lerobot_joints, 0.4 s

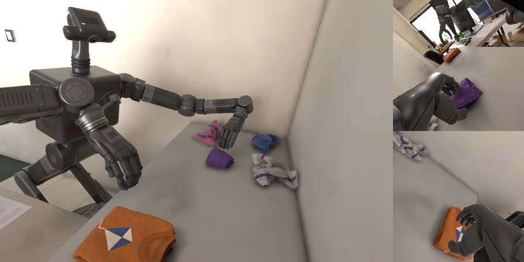R joints 125 63 -100 123 -104 74 -121, 478 -230 963, 0 0 -100, 100 8 0, 50, tips 15 14 124, 21 79 125, 4 79 125, -12 79 122, -28 81 110. L joints 77 35 -35 46 101 -106 -85, 582 288 871, -2 -26 -97, 10 96 -26, 42, tips 15 -19 125, 21 -76 125, 4 -76 125, -13 -76 121, -28 -78 110. Torso joints 189. Base. Camera 827 -562 1304, -38 83 -40, 89 45 9
{"right_j1.pos": 124.8, "right_j2.pos": 62.7, "right_j3.pos": -100.3, "right_j4.pos": 123.2, "right_j5.pos": -104.2, "right_j6.pos": 73.7, "right_j7.pos": -121.1, "right_grip.pos": 52, "right_thumb_x.pos": 15.3, "right_thumb_y.pos": 14.4, "right_thumb_z.pos": 124.4, "right_index_x.pos": 21.1, "right_index_y.pos": 79.1, "right_index_z.pos": 125.2, "right_middle_x.pos": 3.8, "right_middle_y.pos": 79.1, "right_middle_z.pos": 125.2, "right_ring_x.pos": -12.5, "right_ring_y.pos": 79.3, "right_ring_z.pos": 121.8, "right_little_x.pos": -27.9, "right_little_y.pos": 81.5, "right_little_z.pos": 109.6, "left_j1.pos": 76.9, "left_j2.pos": 35.4, "left_j3.pos": -35.4, "left_j4.pos": 46.0, "left_j5.pos": 101.2, "left_j6.pos": -105.8, "left_j7.pos": -84.6, "left_grip.pos": 44, "left_thumb_x.pos": 14.8, "left_thumb_y.pos": -18.5, "left_thumb_z.pos": 124.6, "left_index_x.pos": 20.9, "left_index_y.pos": -75.6, "left_index_z.pos": 125.5, "left_middle_x.pos": 3.8, "left_middle_y.pos": -75.5, "left_middle_z.pos": 125.1, "left_ring_x.pos": -12.8, "left_ring_y.pos": -76.1, "left_ring_z.pos": 121.2, "left_little_x.pos": -28.0, "left_little_y.pos": -78.1, "left_little_z.pos": 109.6, "t1.pos": 189.0, "forward.pos": 0.0, "left.pos": 0.0, "turn_left.pos": 0.0}

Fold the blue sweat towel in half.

{"right_j1.pos": 124.7, "right_j2.pos": 62.7, "right_j3.pos": -100.4, "right_j4.pos": 123.2, "right_j5.pos": -104.3, "right_j6.pos": 73.6, "right_j7.pos": -121.1, "right_grip.pos": 52, "right_thumb_x.pos": 15.0, "right_thumb_y.pos": 13.8, "right_thumb_z.pos": 124.6, "right_index_x.pos": 21.0, "right_index_y.pos": 79.1, "right_index_z.pos": 125.2, "right_middle_x.pos": 3.9, "right_middle_y.pos": 78.7, "right_middle_z.pos": 125.1, "right_ring_x.pos": -12.4, "right_ring_y.pos": 78.7, "right_ring_z.pos": 121.9, "right_little_x.pos": -27.8, "right_little_y.pos": 81.6, "right_little_z.pos": 109.5, "left_j1.pos": 76.8, "left_j2.pos": 37.3, "left_j3.pos": -35.6, "left_j4.pos": 53.5, "left_j5.pos": 99.7, "left_j6.pos": -104.6, "left_j7.pos": -78.2, "left_grip.pos": 54, "left_thumb_x.pos": 14.8, "left_thumb_y.pos": -13.1, "left_thumb_z.pos": 124.5, "left_index_x.pos": 20.9, "left_index_y.pos": -80.3, "left_index_z.pos": 125.5, "left_middle_x.pos": 3.8, "left_middle_y.pos": -80.4, "left_middle_z.pos": 125.2, "left_ring_x.pos": -12.8, "left_ring_y.pos": -80.4, "left_ring_z.pos": 121.2, "left_little_x.pos": -27.0, "left_little_y.pos": -82.9, "left_little_z.pos": 109.7, "t1.pos": 189.2, "forward.pos": -0.1, "left.pos": 0.0, "turn_left.pos": 0.0}
